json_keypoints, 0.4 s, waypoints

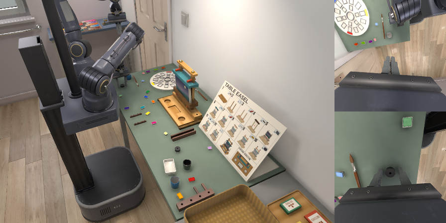R 269 204 16, 0 0 -100, -100 0 0, 44. L 338 334 327, 1 0 -100, -96 26 -1, 2. Base. Camera -22 -1257 911, 31 73 -62, 91 -41 -4
{"right": {"points": [268.6, 204.2, 136.1, 300.9, 204.1, 16.2, 236.6, 204.0, 16.1]}, "left": {"points": [336.2, 334.8, 447.2, 327.4, 337.3, 327.0, 348.4, 331.5, 327.4]}, "base": [0.0, 0.0, 0.000]}

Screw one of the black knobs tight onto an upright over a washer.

{"right": {"points": [268.7, 203.8, 136.3, 285.6, 203.8, 16.3, 252.3, 203.7, 16.2]}, "left": {"points": [336.2, 334.9, 447.1, 325.4, 338.0, 327.0, 350.4, 331.1, 327.3]}}
